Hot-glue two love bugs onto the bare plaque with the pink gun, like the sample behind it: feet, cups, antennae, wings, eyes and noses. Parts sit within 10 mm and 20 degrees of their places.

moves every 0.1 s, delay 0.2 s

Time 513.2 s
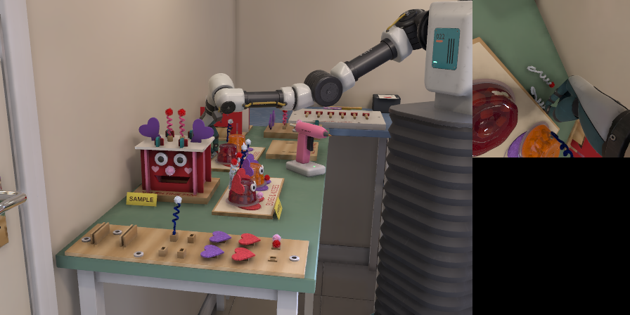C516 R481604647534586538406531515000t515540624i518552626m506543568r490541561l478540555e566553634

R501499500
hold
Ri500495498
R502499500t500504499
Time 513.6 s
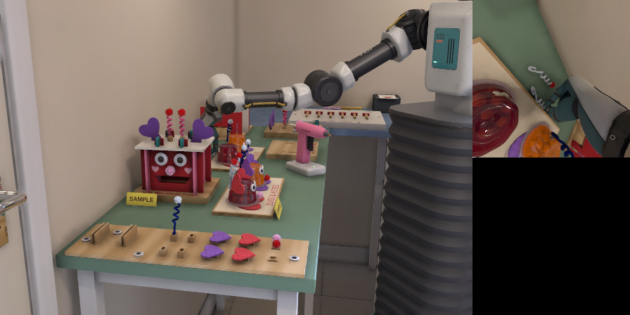C516 R481605647534586538406531515000t514540624i518552626m506543568r490541561l478540555e566553634

Ri500495498
Rt501505499
Ri501494498
Rt501506498
hold
Rt501506499i500494498
R503499499
Rt501507499i500493498
hold
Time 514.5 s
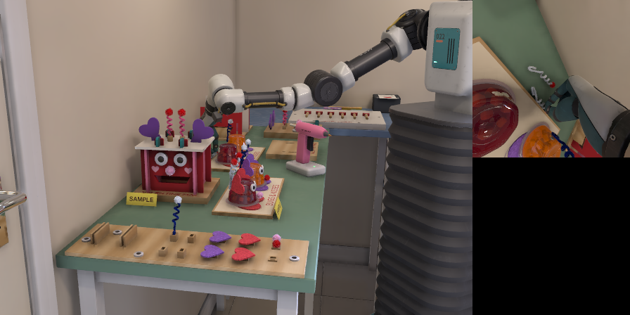C516 R481605647534586538406531515000t514540624i518551625m506543568r490541561l478540555e566553634

hold
Rt502506499i501496499
Rt502505498m500500501r500500501l501499501
R502499500m500500502
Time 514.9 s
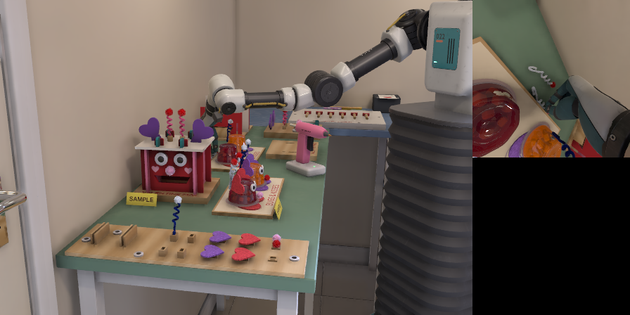C516 R481605647534586538406531515000t514541625i517551626m506543568r490541561l478540555e566553634

Rt502506498i501493498m500500501
hold
Rm500500499r500500499l500501499
hold
R502499500
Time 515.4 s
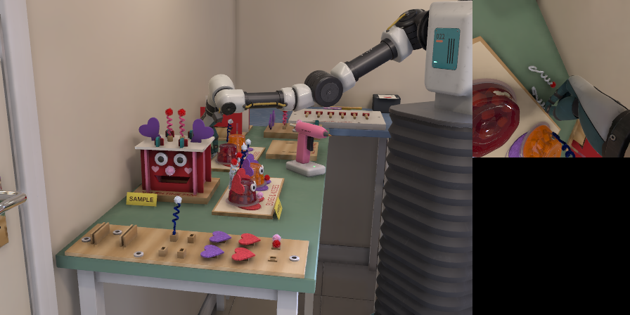C516 R481605647534586538406531515000t514540625i517551625m506543569r490541561l479540555e566553634

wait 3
R501499502500498500500
R500499505500497500500
R500499507500496500500
R500499508500497501500
R500499508500496501500t501507498
